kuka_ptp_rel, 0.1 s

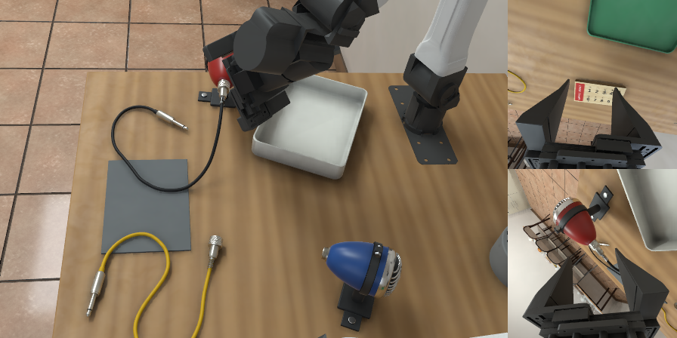R joints 25 0 118 38 130 -26, 389 -284 112, 55 -45 -71, -44 56 -70, 75. L joints 0 26 75 80 89 1, 398 293 112, -2 -2 -100, -1 100 -2, 75. Camera 493 394 663, -14 -66 -74, -99 11 9

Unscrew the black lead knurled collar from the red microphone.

R: PTP_REL {A1 2.79, A2 -0.42, A3 6.42, A4 -10.28, A5 5.67, A6 -5.44}
R: GRIP(61.0)
